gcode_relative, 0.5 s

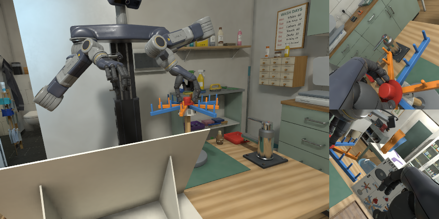R 465 -93 321, 31 9 -95, 85 41 32, 37, tips 15 21 124, 24 72 125, 7 72 125, -10 40 66, -21 39 59. L 505 157 266, -1 0 -100, -32 -95 0, 38, tips 15 -20 124, 24 -73 126, 6 -74 126, -10 -40 66, -22 -39 59. Base. Camera 1178 -178 402, -92 32 -23, 34 94 -5

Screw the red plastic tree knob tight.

T1 G91 G1 X0.0 Y0.0 Z0.0 A0.0 B0.0 C0.0 S36.7
T2 G91 G1 X0.0 Y0.0 Z0.0 A0.0 B0.0 C0.0 S23.5
T2 M100 (thumb) -0.1 -7.1 0.0
T2 M100 (index) -0.7 9.8 -1.0
T2 M100 (middle) 0.0 9.1 -1.0
